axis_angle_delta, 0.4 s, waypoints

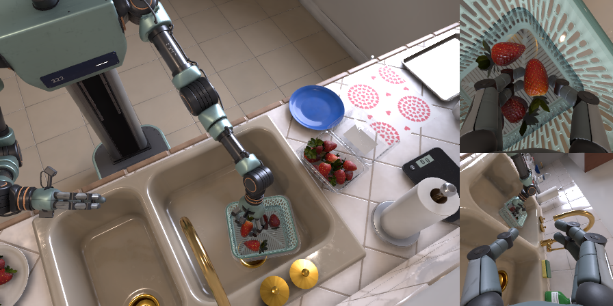R 535 -96 347, 43 88 -19, 42 -1 91, 58, tips 0 -38 146, 12 37 147, -12 37 147. L 712 270 38, 26 -27 -93, -85 -51 -10, 36, tips 0 27 145, 12 -25 147, -12 -26 146. Camera 957 64 1167, -41 23 -88, 47 88 1

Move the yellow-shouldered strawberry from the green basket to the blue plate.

right position: 0.0 0.0 0.0; gripper: 5.9; thumb: 0.0 0.0 0.0; index: 0.0 0.0 0.0; middle: 0.0 0.0 0.0
left position: -1.5 1.5 4.8; gripper: 2.0; thumb: 0.0 -0.5 -0.1; index: 0.0 0.3 -0.1; middle: 0.0 0.3 -0.1
